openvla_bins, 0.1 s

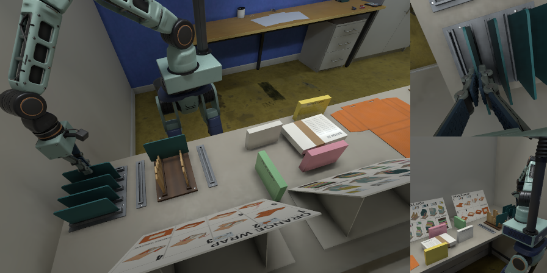R -417 113 646, 8 68 73, 26 69 -68, 3. Base. Camera 638, -8 -68 -73

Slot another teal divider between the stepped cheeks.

130 118 119 128 128 127 0 128 128 128
